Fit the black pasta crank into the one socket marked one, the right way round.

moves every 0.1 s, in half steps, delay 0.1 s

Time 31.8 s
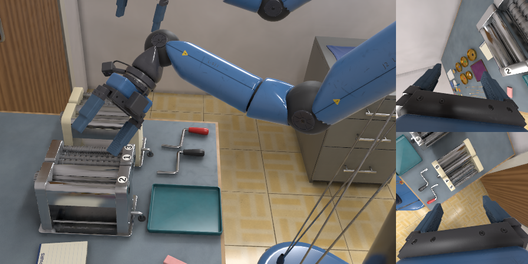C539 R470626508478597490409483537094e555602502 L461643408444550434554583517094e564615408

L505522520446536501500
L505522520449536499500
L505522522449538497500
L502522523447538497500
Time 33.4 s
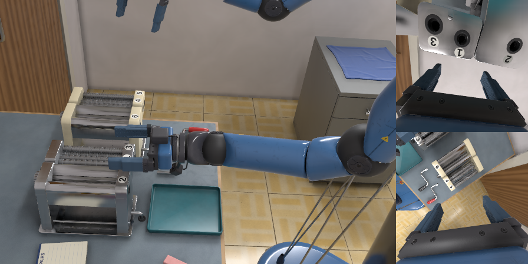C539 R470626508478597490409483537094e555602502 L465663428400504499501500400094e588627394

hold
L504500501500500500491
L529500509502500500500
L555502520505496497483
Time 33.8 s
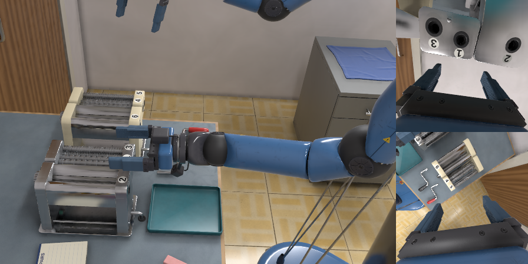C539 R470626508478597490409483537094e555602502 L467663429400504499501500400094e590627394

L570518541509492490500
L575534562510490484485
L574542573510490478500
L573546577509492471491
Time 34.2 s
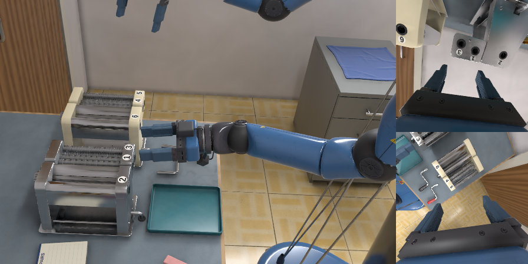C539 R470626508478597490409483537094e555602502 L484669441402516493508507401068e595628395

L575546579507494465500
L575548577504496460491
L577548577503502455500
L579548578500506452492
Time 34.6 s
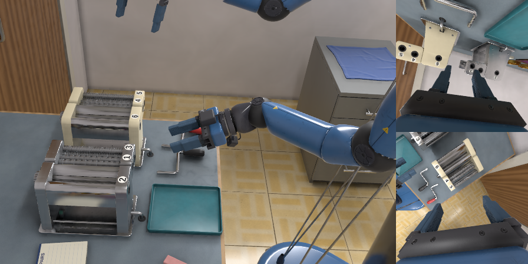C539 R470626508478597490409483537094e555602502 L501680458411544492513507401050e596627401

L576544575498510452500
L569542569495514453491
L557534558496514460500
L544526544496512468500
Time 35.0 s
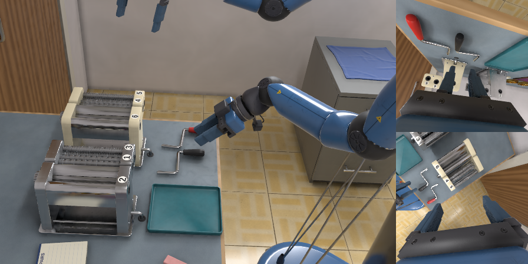C539 R470626508478597490409483537094e555602502 L516689473430571497505501400033e594625407

L525514525499508481500
hold
hold
hold
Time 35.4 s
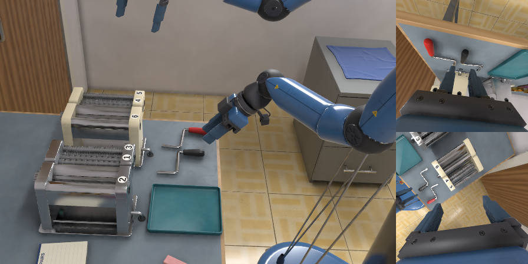C539 R470626508478597490409483537094e555602502 L519691476436577499502500400033e594625409

hold
L494514500
L486528498
L482538497
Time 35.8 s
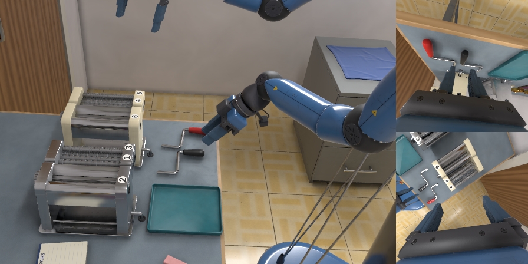C539 R470626508478597490409483537094e555602502 L518694476436576499502500400033e592624410

L482544497
L482542497500498500500
L484538498
L488530499
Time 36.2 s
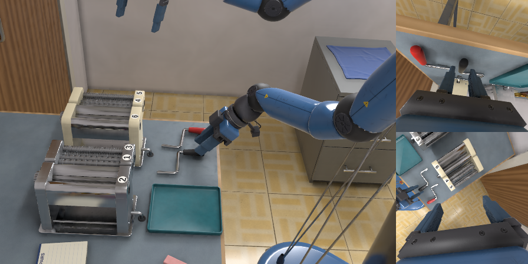C539 R470626508478597490409483537094e555602502 L514703475436576498503500400033e588621416

L492520500
L496510501
hold
hold
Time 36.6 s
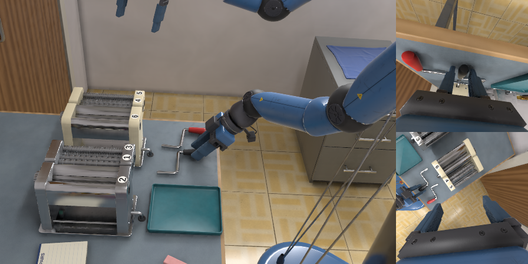C539 R470626508478597490409483537094e555602502 L512706476436576498503500400033e586620418

L500498498500500500467
hold
L500500500
hold
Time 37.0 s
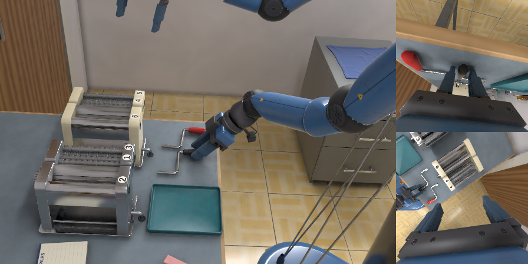C539 R470626508478597490409483537094e555602502 L512706475436576498503500400026e586620418

hold
hold
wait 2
L504474501
L506446500502500500500
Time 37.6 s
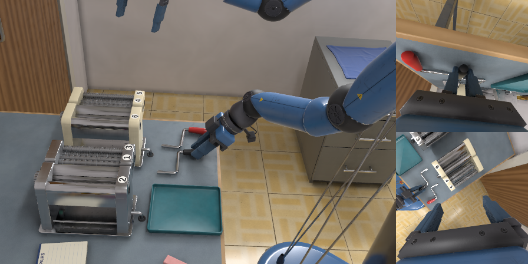C539 R470626508478597490409483537094e555602502 L512706475436577498503500400021e587621417

L505430489508500500500
L502426478516500500500
L498438467529500501500
L492452457539500502500
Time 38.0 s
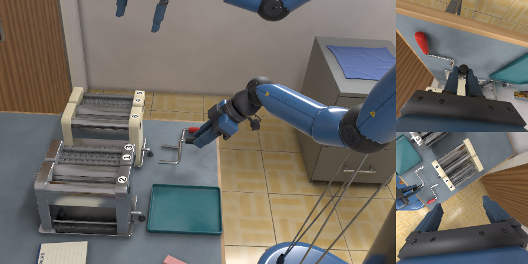C539 R470626508478597490409483537094e555602502 L513691473436577506503510401021e595627402

L490460452543500503500
L491460452543500503500
L491460452543500503500
L491460454543500503500
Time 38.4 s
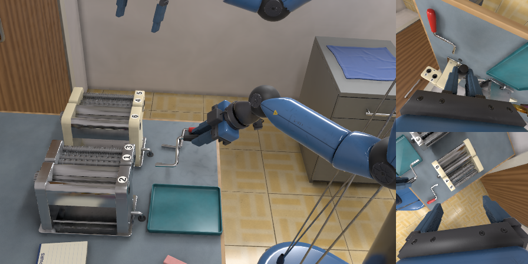C539 R470626508478597490409483537094e555602502 L512682462436570531502542409021e606629385

L493460455541500502500
L493460455541500502500
L493460455539498502500
L492462457537498501500
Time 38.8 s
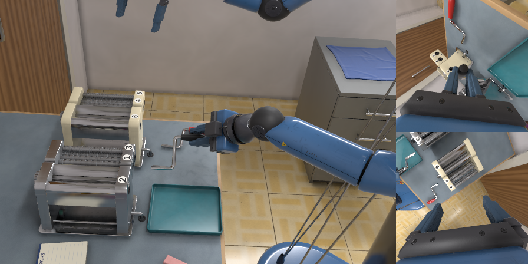C539 R470626508478597490409483537094e555602502 L510673452436557551501568427021e616629379

L493466461533500500500
L493466463532500502500
L492470467531500502500
L487472470527500501500
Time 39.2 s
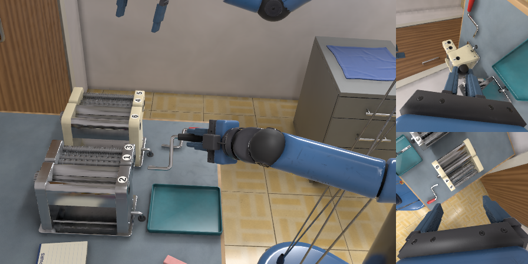C539 R470626508478597490409483537094e555602502 L508665443435541564501585447021e621628379

L481478479518500501500
L478486488512500501500
L485492494
hold
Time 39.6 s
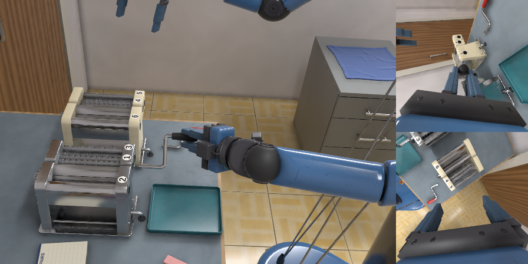C539 R470626508478597490409483537094e555602502 L504661439435532569501591458021e619628381

hold
hold
hold
hold
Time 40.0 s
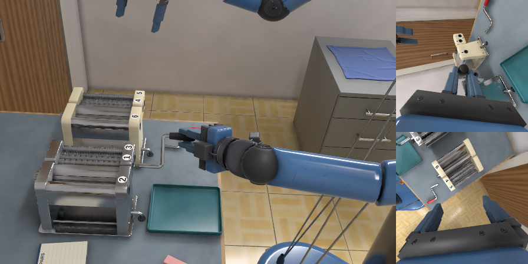C539 R470626508478597490409483537094e555602502 L504661439435532569501591458021e619628381

L502500500
hold
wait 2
L492500500501498502500
L483500502
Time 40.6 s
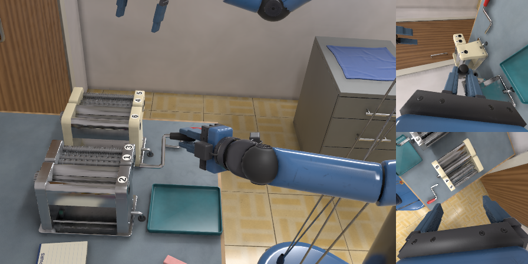C539 R470626508478597490409483537094e555602502 L504661439434532568501591459021e619628381

L481500501
L482498499
L486500498
L490498499
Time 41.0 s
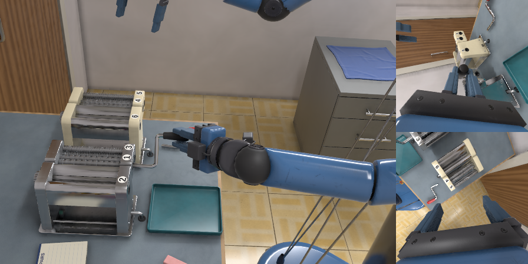C539 R470626508478597490409483537094e555602502 L500662439434532568501591459021e615629382

L492498500
L492498498500500502500
L494500499
hold
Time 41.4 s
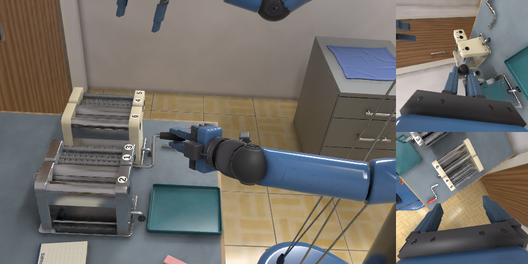C539 R470626508478597490409483537094e555602502 L498661439434531568500591459021e614629383

hold
hold
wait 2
L496500499
L492500500
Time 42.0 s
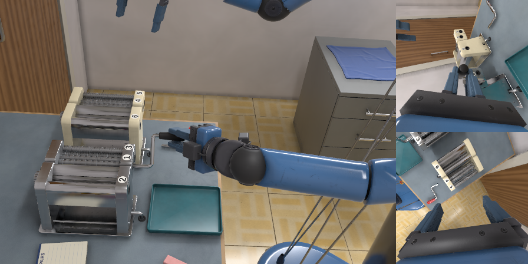C539 R470626508478597490409483537094e555602502 L498661439434531568500591459021e614629383

L490500499500500502500
L490500499
L488500499
L486502498500500502500
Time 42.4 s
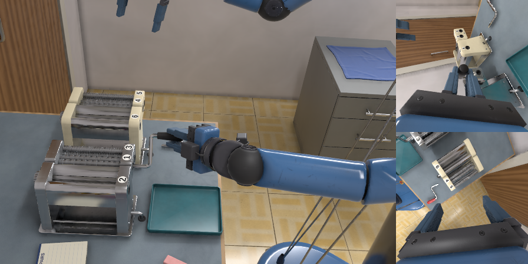C539 R470626508478597490409483537094e555602502 L497661439434531569500591459021e612629383

L488502499
L490502499500500502500
L492502500
L492502498500500502500
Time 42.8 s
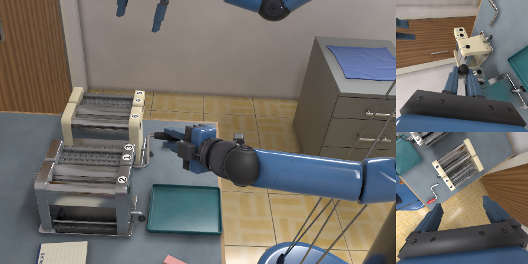C539 R470626508478597490409483537094e555602502 L495661439434530569499591459020e611629383

hold
hold
L498500500
L504500501
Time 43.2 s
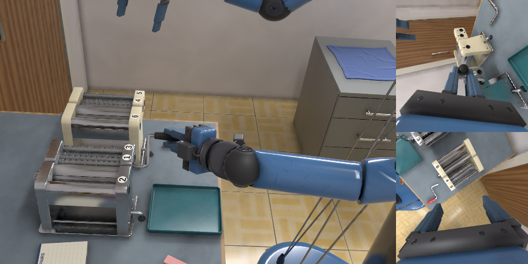C539 R470626508478597490409483537094e555602502 L495661439435530569498591459020e611629383

hold
L504498499
hold
hold
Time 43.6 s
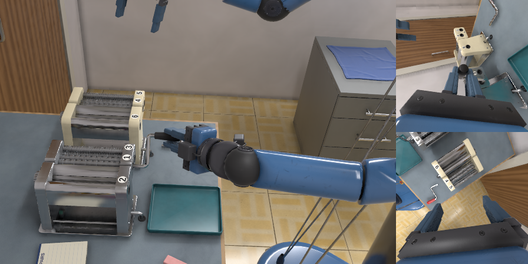C539 R470626508478597490409483537094e555602502 L495662439434530569498591458020e611629383

L502500500500500500522
hold
hold
hold
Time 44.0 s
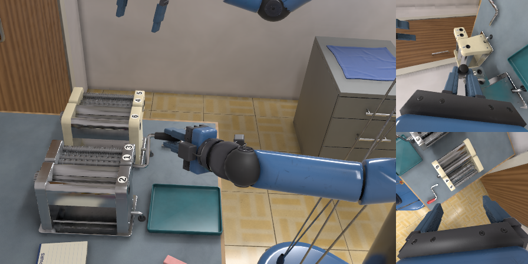C539 R470626508478597490409483537094e555602502 L495662439434530569498591458021e611629383

L504498499
hold
L502500499
L514498493
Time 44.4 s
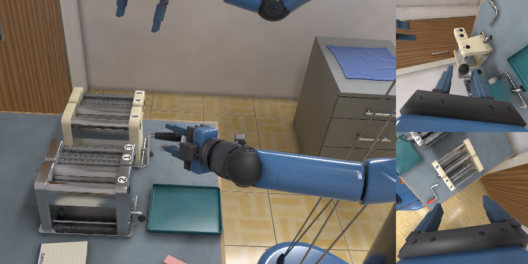C539 R470626508478597490409483537094e555602502 L496661438434530569498591458042e612629383

L530494487500500500507
L544490480
L553486478500500500515
L550480482
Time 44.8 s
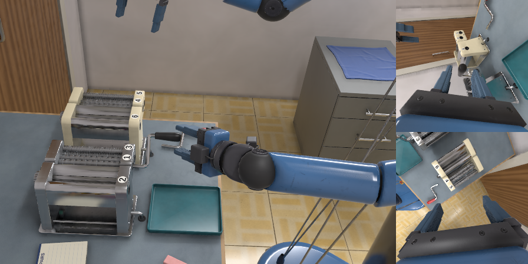C539 R470626508478597490409483537094e555602502 L505660434434530569498591458058e622628382

L541474486500500500507
L531474491
L522478495
L511486497
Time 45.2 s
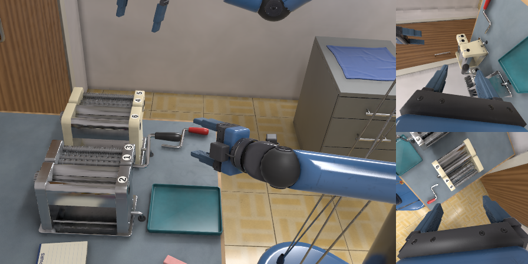C539 R470626508478597490409483537094e555602502 L513654432434531569498591458065e630626381

hold
hold
hold
hold
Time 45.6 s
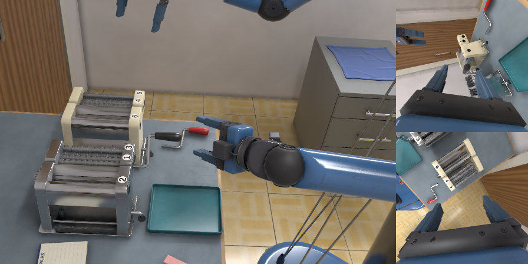C539 R470626508478597490409483537094e555602502 L513654432434530569498591458065e630626381

hold
hold
hold
hold
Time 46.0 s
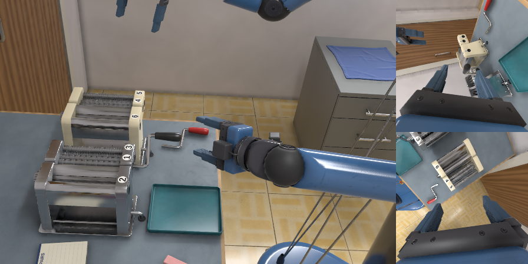C539 R470626508478597490409483537094e555602502 L513654432434530569498591458065e630626381

hold
hold
hold
hold
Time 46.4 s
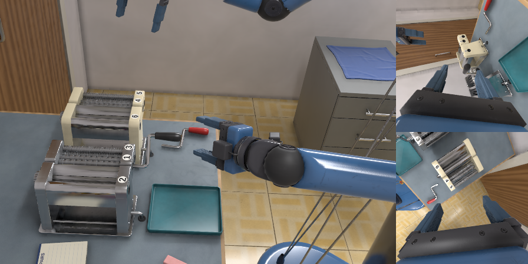C539 R470626508478597490409483537094e555602502 L513654432434530569498591458065e630626381

done
